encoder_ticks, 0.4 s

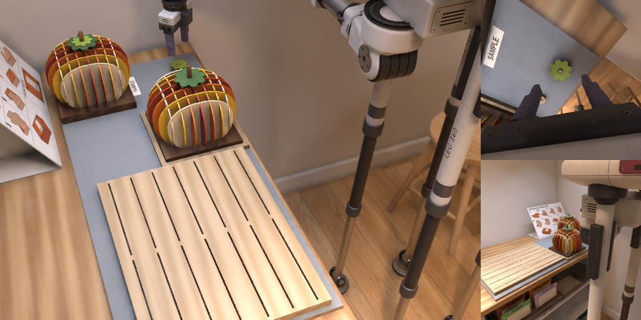R joints 94 92 -90 75 -88 91 -154, 578 -510 95, -1 0 -100, -70 -72 1, 69. Torso joints 680. Base. Camera 926 901 1016, -26 -68 -69, -94 35 1
3116,3093,1029,2902,1041,3089,290,69,680,0,0,2048

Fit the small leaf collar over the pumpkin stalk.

3115,3073,1012,2898,1025,3065,287,69,680,0,0,2048
